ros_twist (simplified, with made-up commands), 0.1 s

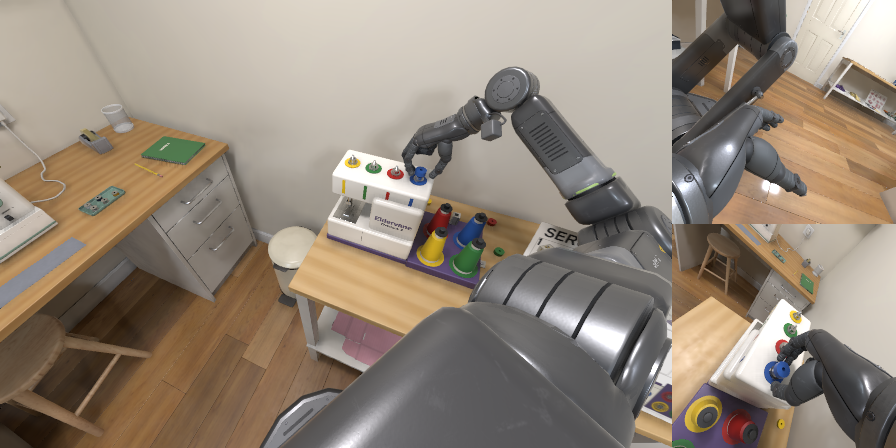R 334 -520 1024, -1 0 -100, 87 50 -1, 33, tips 15 23 124, 24 70 125, 7 71 126, -10 41 63, -21 39 59. L -82 334 540, -77 44 -47, 51 86 -3, 96, tips 15 12 123, 21 -106 124, 4 -106 125, -13 -107 122, -28 -104 102. Base. Head -37 49. Camera 58 -49 1419, 51 -40 -76, -61 -80 1

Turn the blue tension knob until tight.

right_twist: {linear: {x: 0.006, y: 0.000, z: -0.004}, angular: {x: 0.00, y: 0.00, z: 1.92}}
right_gripper: {position: 0.033}
right_thumb: {thumb_x: 0.000, thumb_y: 0.000, thumb_z: 0.000}
right_index: {index_x: 0.000, index_y: 0.000, index_z: 0.000}
right_middle: {middle_x: 0.000, middle_y: 0.000, middle_z: 0.000}
right_ring: {ring_x: 0.000, ring_y: 0.000, ring_z: 0.014}
right_little: {little_x: 0.000, little_y: 0.000, little_z: 0.000}
left_twist: {linear: {x: 0.000, y: 0.000, z: 0.000}, angular: {x: 0.00, y: 0.00, z: 0.00}}
left_gripper: {position: 0.096}
left_thumb: {thumb_x: 0.000, thumb_y: 0.000, thumb_z: 0.000}
left_index: {index_x: 0.000, index_y: 0.000, index_z: 0.000}
left_middle: {middle_x: 0.000, middle_y: 0.000, middle_z: 0.000}
left_ring: {ring_x: 0.000, ring_y: 0.000, ring_z: 0.000}
left_little: {little_x: 0.000, little_y: 0.000, little_z: 0.000}
cmd_vel: {linear: {x: 0.000, y: 0.000}, angular: {z: 0.00}}
head: {pan: 0.00, tilt: 0.00}
